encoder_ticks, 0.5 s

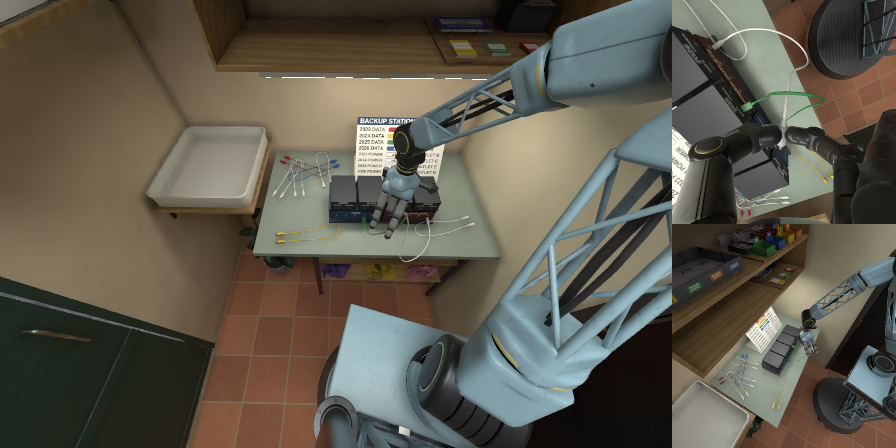R joints 16 23 42 124 -25 42 -121, 544 169 247, 0 -2 -100, -96 27 0, 2, tips 0 -15 158, 30 124 158, 0 11 160, -30 105 172. Torso joints 597. Base. Camera 8 223 896, 53 16 -83, 28 -96 0
2225,2310,2522,3454,1768,2529,666,2,0,-15,158,30,124,158,0,11,160,-30,105,172,597,0,0,2048

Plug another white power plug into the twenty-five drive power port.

2247,2301,2533,3449,1797,2530,654,0,0,4,145,30,126,155,0,-18,138,-30,111,168,597,0,0,2048
